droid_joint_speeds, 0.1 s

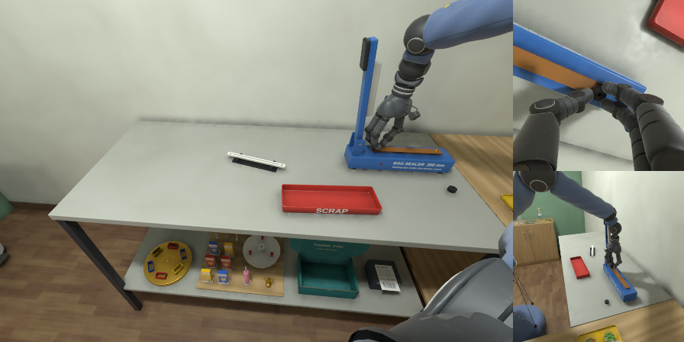R joints -17 123 -9 99 -54 28 29, 603 -749 103, 2 5 -100, 14 99 5, 12, tips 0 -20 177, 15 15 178, -15 14 177. Torso joints 565. Camera 130 -44 589, 69 -32 -65, -42 -91 0

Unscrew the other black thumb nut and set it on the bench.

[-0.08, 0.23, -0.20, 0.02, 0.37, 0.13, -1.79, 1.00, 0.000, 0.000, 0.000, 0.000, 0.000, 0.000, 0.000, 0.000, 0.000, 0.000]
